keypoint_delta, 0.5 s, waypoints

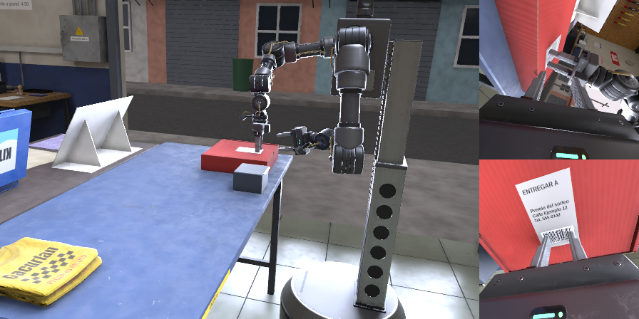R 101 450 1700, 0 100 0, 25 0 97, 35. L 191 400 1630, -77 23 59, -24 -97 6, 50. Base. Camera 1331, 1 28 96, 100 -4 0

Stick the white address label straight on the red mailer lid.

R500458504496499483504500510 L506494485493470502506528499 B500500499
